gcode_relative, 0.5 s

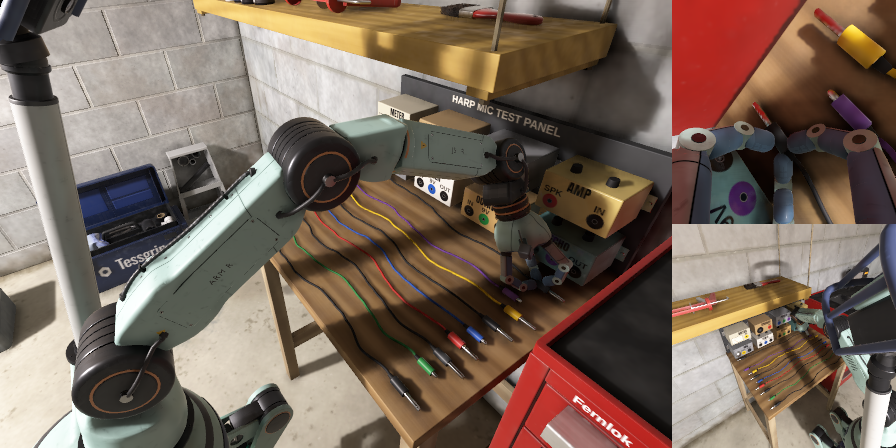R 656 -203 5, 11 -50 -86, -18 84 -52, 14, tips 0 -18 131, 11 6 132, -12 6 132. Base. Camera 96 -428 535, 40 70 -60, 84 -53 -6

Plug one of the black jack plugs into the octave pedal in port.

G91 G1 X-2.4 Y-0.2 Z18.4 A0.0 B0.0 C0.0 S0.0
M100 (thumb) 0.0 1.4 -0.1
M100 (index) -0.9 -0.5 -0.2
